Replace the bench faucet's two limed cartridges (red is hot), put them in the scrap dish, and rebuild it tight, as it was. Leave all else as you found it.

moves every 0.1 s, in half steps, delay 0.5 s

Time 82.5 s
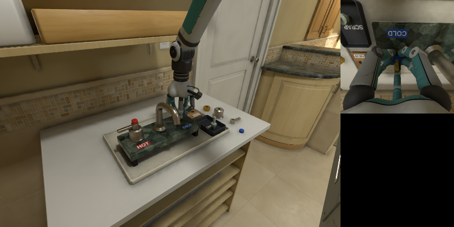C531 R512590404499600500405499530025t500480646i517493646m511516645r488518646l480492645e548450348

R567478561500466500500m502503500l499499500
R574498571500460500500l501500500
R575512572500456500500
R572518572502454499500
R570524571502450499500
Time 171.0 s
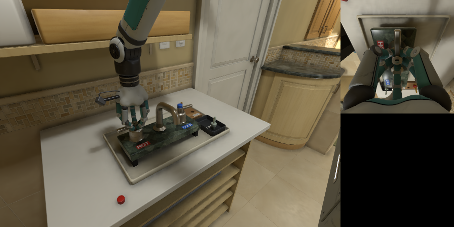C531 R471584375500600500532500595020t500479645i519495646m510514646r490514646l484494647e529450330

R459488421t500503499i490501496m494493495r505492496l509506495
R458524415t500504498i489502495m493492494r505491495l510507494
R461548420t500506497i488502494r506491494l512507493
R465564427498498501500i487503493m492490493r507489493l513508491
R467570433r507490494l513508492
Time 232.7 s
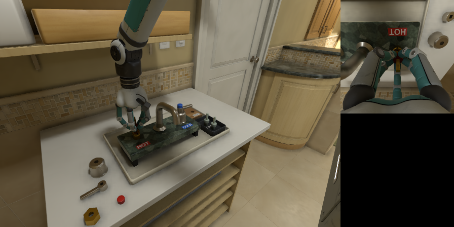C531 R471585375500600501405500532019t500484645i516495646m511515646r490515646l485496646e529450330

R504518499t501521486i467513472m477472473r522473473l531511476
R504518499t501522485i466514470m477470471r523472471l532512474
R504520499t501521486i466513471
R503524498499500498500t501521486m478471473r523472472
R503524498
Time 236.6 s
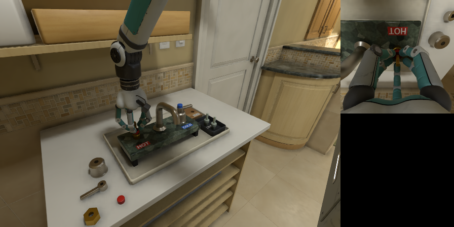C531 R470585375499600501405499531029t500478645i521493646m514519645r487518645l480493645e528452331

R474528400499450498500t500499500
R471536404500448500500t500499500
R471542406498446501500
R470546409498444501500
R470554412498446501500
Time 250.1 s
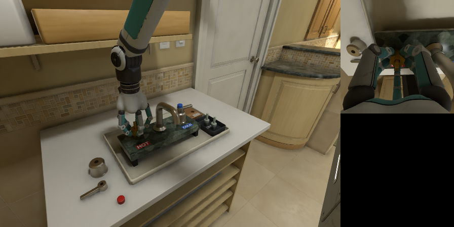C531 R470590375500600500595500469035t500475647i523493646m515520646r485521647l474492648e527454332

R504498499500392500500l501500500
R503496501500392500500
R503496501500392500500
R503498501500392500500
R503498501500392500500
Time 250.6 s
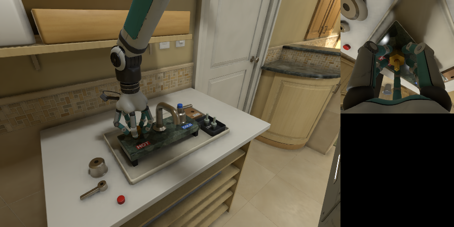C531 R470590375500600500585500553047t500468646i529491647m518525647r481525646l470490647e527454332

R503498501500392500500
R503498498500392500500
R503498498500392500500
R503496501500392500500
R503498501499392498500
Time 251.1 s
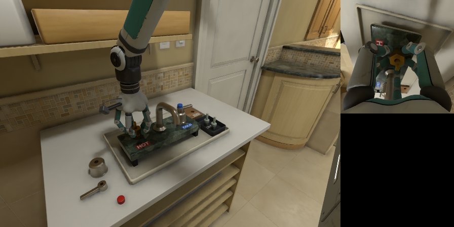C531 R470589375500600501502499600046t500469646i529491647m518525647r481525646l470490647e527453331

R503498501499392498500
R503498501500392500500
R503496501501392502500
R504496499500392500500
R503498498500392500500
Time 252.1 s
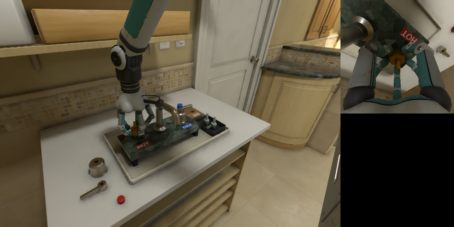C531 R471589375500600500408500461046t500469646i529491647m518525647r481525646l470490647e528453331

R503498501500392500500
R504496499500392500500
R504496499500404500500
R502498499500426500500
R502498499500454500500
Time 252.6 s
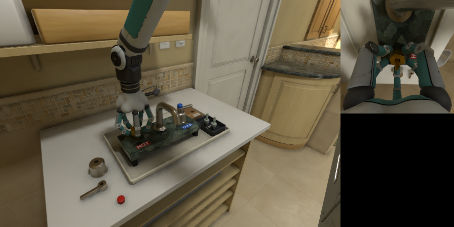C531 R470589375500600500482500402046t500469646i529491647m518525647r481525646l470490647e528453331

R503498501501480502500
R503498501499494503500
hold
hold
hold
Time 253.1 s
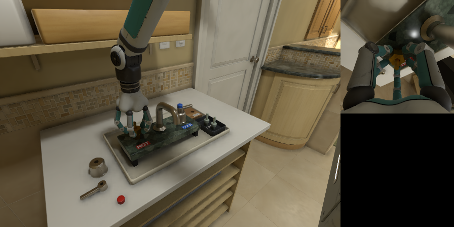C531 R470589375500600500560500420046t500469646i529491647m518525647r481525646l470490647e527453331

R504498499500502500500t500503500i497501500m498497500r502498500l503501500
Rt500505500i495501500m497496500r503496500l505501500
R503496501500502500500m497496500
R503498501500504500500t500505500i495501500m497496500r503496500l505502500
R503498501500510500500t500505500i495502500m497496500r503496500l505502500
R503498501500522500500t500505500i495502500m499500500r503496500l505502500
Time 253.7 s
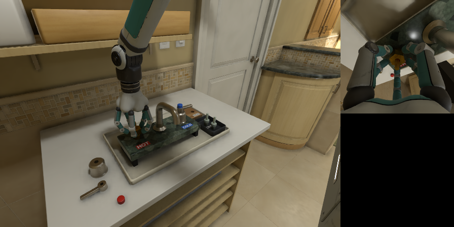C531 R470589375499600500564500423046t500469646i529491647m518525647r481525646l470490647e528453332

R502498499500544500500t500499500i500501500r501498500l501500500
R503498498500566500500t500505497i492503496m494491495r505493496l508502496
R504500499500586500500t500511494i484506490m489484490r509487491l516504491
R503498501500598500500t500516492i477508487m486480488r512483488l521506488
R503498501500604500500i479509488m488482489
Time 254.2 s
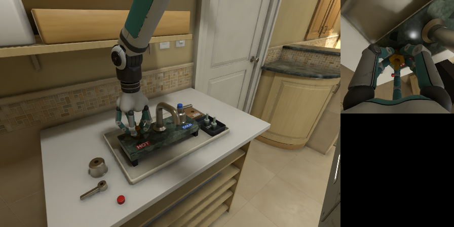C531 R471589375500600500561500421035t500475647i524492647m515521647r485521647l476492647e528453332

R503496501500606500500t500514493
R503496501500606500500m489481489
R503496501500606500500
R503496501501606502500
R503496501501606502500
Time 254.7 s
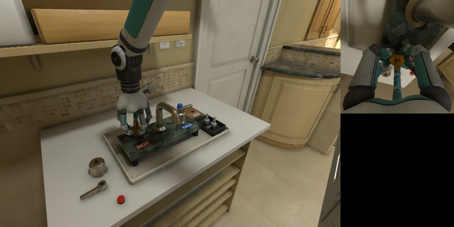C531 R471589375500600500502500400030t500477646i522491646m514520646r486519646l478493646e528453331

R503496501500606500500
R503496501500604500500
R503496501500604500500
R503496501500606500500i480510488r511484490l519504489
R503496501501606502500
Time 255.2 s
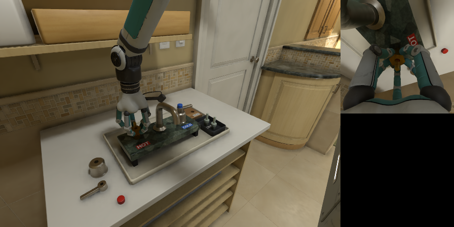C531 R471589375500600500418500442030t500477646i522491646m514520646r487519646l479494646e528453331

R503496501501606502500
R503496501500606500500
R503496501500606500500i480511488m490480489
R503496501500604500500
R503496501500604500500
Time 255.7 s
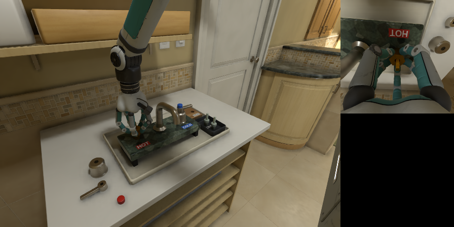C531 R471589375500600500406500534030t500477646i522491646m514520646r487519646l479493646e527453331

R503496501500606500500
R503496501500606500500
R503496501500606500500
R504496499500606500500
R504496499500606500500
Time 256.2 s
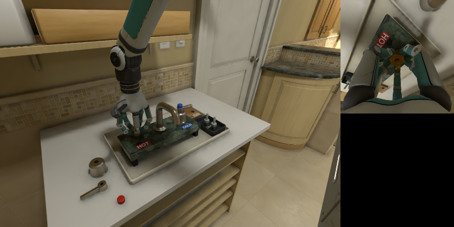C531 R470589375500600500475500597030t500477646i522491646m514519646r487518646l479493646e527453331

R504496499500604500500
R504496499500604500500
R503496501500606500500i481512488m491480489r511485490
R503496501500606500500
R504496499500588500500
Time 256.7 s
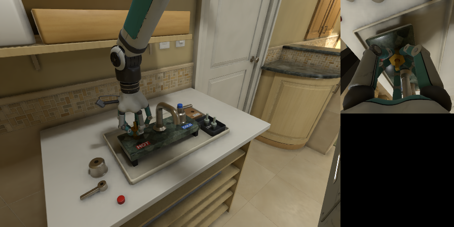C531 R470589375500600500565500576030t500477646i522491646m514519646r487518646l479493646e527454332

R504496499500564500500
R503496501500538500500
hold
Rm492480489l518504490
R504496499500500500500t500510495i487511492m495484493r507490494l513502494
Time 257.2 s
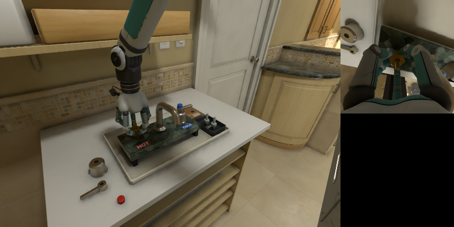C531 R470589375500600500599500489030t500477646i522492646m514519646r487518646l479493646e527453332

hold
Rt500509495i486508492m493486493
Rt500504498i493505497m498493497r503495498l506501498
R503496501500498500500t500501500i499500500m500500499r501500500l500501500
Rt500499500i501500500m500501500r500501500l499500500
R503498501500496500500
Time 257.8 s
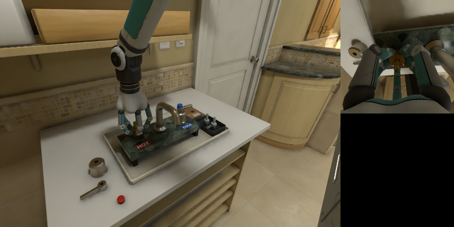C531 R470589375500600500591500459031t500477646i523492646m514520647r486518646l479493646e527453332

R504498499500480500500i501500499m501500499r500500499l500500499
R504498499500458500500t500499499i501500499m502501499r499501499l499499499
R503498501500432500500t500495500i505499500m504504500r497505500l494498500
R503498501498408501500t500493500m504504500r496506500l493498500
R503498501498396501500t500495500r497506500
R503498501500392500500t500498500i502500500m501501500r499502500l498500500
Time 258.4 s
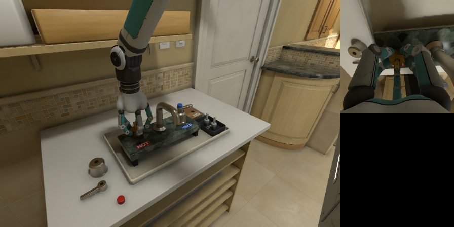C531 R470589375500600500592500462034t500475646i524491647m514522647r485520646l477492647e527453332

R502498499500392500500
R502498499500392500500
R503498501500392500500
R503498501500392500500
R503496501498392501500
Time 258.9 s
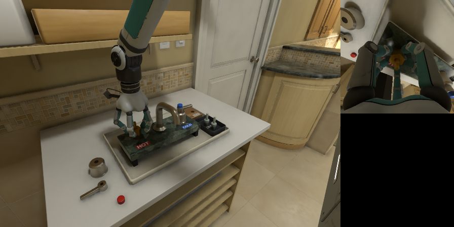C531 R471589375500600500594500535047t500469646i529490647m518525646r481526646l470490646e527453332

R504496499498392501500
R504498499500392500500
R503498501500392500500
R502498499500392500500
R503498501500392500500
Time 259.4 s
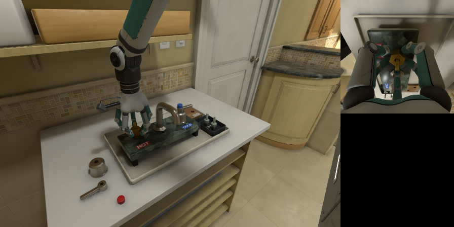C531 R470589375501600500522500598046t500469646i529490647m518525646r482525646l471491646e527454331

R503498501500392500500
R503498501500392500500
R503498501500392500500
R503498498500392500500
R504498499500392500500
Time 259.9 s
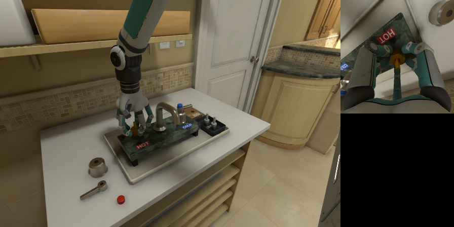C531 R471589375500600500430500572046t500469646i529490647m518525646r482525646l471491646e527453331

R503498501500392500500
R503498501500392500500
R502498499500392500500
R502498499500392500500
R503498501500392500500
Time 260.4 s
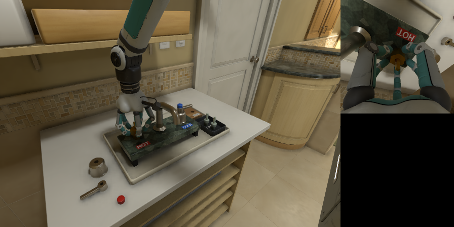C531 R471589375500600501402500481046t500469646i529490647m518525646r482525646l471491646e527453331

R504498499500392500500
R504498499500392500500
R503498501500392500500
R503498501500404500500
R503498501498428501500
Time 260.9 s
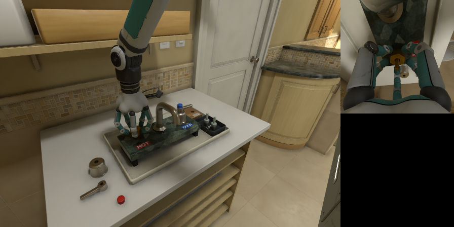C531 R470589375500600500463500407046t500469646i529490647m518525646r482525646l471491646e527453331

R503498501498454501500
R503498501500478500500
hold
hold
Rt500502500i497501500m499498500r501499500l502501500
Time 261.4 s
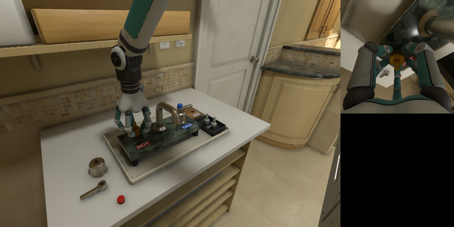C531 R471589375500600500552500415046t500469646i529490647m518525646r482525646l471491646e527453331

R502498499500502500500t500504500i495502500m497496500r502497500l504501500
Rl504501500
R502498499500504500500t500504500i495502500m497496500r502497500l504501500
R502498499501512502500t500504500i495502500m497496500r502497500l504501500
R504498499501524502500i495502500m497496500l504501500
R504498499500544500500t500504501i499500500m497496500r502497501l505502500
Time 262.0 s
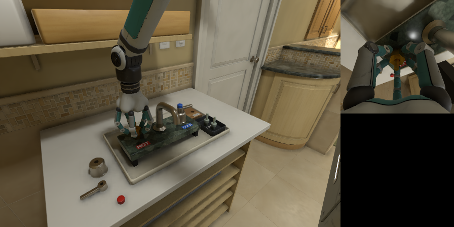C531 R471589375500600500564500423046t500469646i529490647m518525646r482525646l471491646e527453332

R504498499498566501500t500499501m500501500r502497501l500500499
R502498499500586500500t500504498i492503496m495494496r504494497l509503496
R503498501500598500500t500510494i483507491m489488491r508488492l516505491
R503498501500604500500t500515492i478508487m486482488r512483488l522507488
R503498501500606500500r511483489
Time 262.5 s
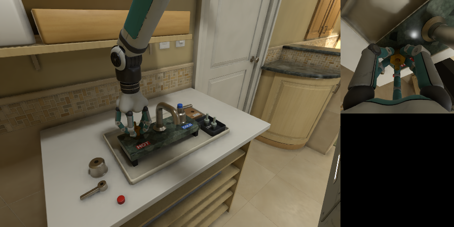C531 R470589375500600500556500417035t500475646i523492647m515520647r485521646l475492647e527453331

R502496499500606500500t500512494
R502496499500604500500i480507489r509483490
R503496501501604502500m488484490l520508489
R503496501501606502500
R503496501500606500500
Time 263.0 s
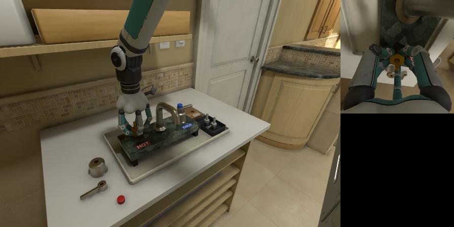C531 R471590374500600500482500402031t500477646i521493646m514518646r487521646l477492646e527453331

R503496501498606501500
R503496501500606500500
R503496501500606500500
R503496501500604500500
R503496501500604500500
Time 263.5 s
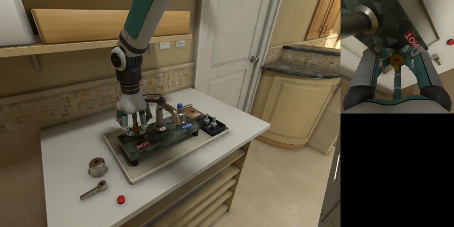C531 R470590374500600501409500459030t500477646i520493646m514518646r487520646l477492646e527453331

R504496499500606500500
R504496499501606502500
R504496499501606502500m488484489r508482490l521509488
R504496499500606500500
R504496499500606500500
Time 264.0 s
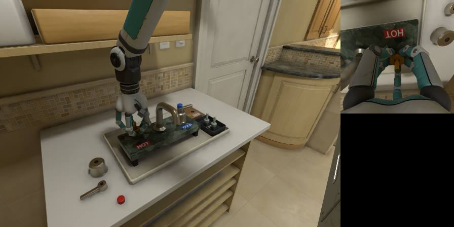C531 R470590374500600500414500552030t500477646i520493646m514518646r487520646l477492646e527453331

R504496499500604500500
R503496498500604500500
R503496498498606501500
R503496498500606500500
R503496498500606500500
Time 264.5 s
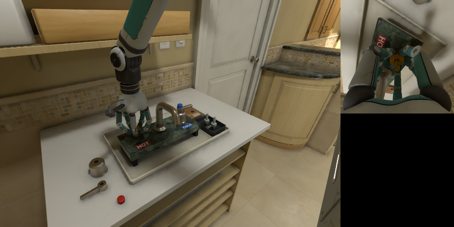C531 R470590375500600500494500600030t500477646i520493646m514518646r487520646l477493646e527453331

R503496498500606500500i480507488r507482490
R503496498500606500500
R503496498500604500500
R503496498500588500500
R502496499500566500500
